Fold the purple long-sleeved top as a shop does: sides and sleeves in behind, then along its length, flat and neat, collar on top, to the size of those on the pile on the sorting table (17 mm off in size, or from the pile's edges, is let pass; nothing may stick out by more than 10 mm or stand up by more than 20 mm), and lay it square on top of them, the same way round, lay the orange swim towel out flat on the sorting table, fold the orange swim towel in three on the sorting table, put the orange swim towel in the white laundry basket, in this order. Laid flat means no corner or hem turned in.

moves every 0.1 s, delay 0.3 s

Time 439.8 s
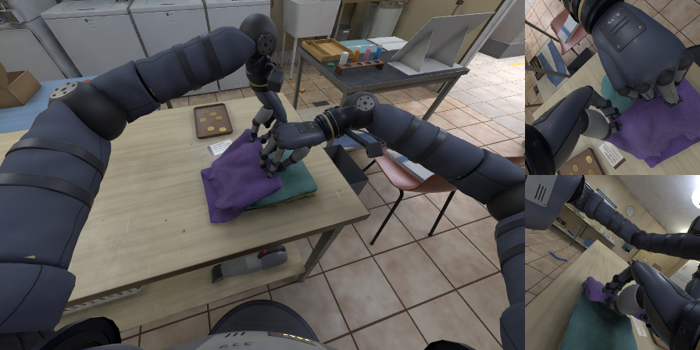C550 R507583326449585486418447478004t512532625i527549625m505554626r490543556l478541551e612568295 L500583353452587487416450477003t515468626i525450625m507450627r490457556l478458551e433544323 E503550

R513503503 L513502503
R512503504 L513503503
R512503504 L513503503
R512503503500500501500 L512503504
R512504503e505499495 L512504503
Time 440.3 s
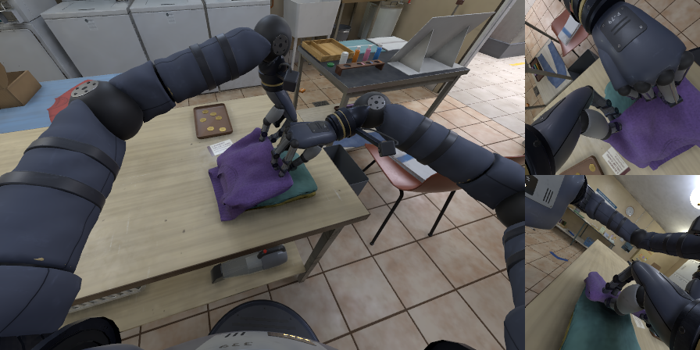C550 R514584328449585486418447478004t512532625i527549625m505554626r490543556l478541551e615569292 L506584355452587487416450477003t515468626i525450625m507450627r490457556l478458551e440544324 E503550

R512505503 L512505503
R512506503 L512506503
R512508503 L511507503
R511508503 L511507503
R510507503 L511507503e511499499
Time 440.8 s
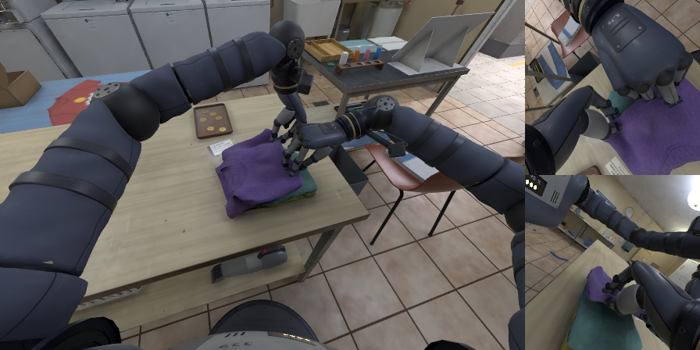C550 R520586330448584486418446478004t512532625i527549625m505554626r490543556l478541551e617570289 L513586357452587487416450477003t515468626i525450625m507450627r490457556l478458551e447545324 E503550

R510508503 L510508503
R510508502 L510508503
R508507502 L508507502
R505505501 L505505501
R503503500t505528490
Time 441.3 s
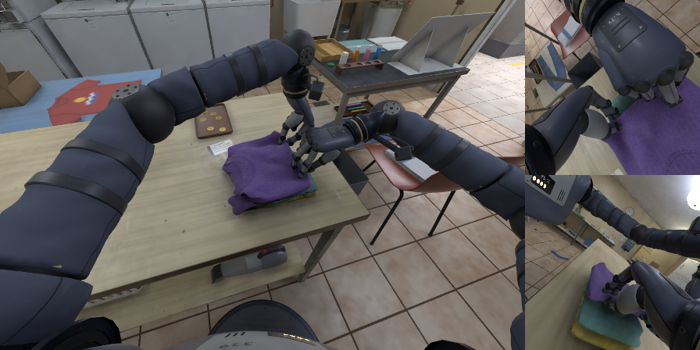C550 R526590332448584486419446478004t512532625i527549625m505554626r490543556l478541551e619571287 L519590359452587487416450477003t515468626i525450625m507450627r490457556l478458551e453545324 E503550

R501501500
hold
hold
hold
hold
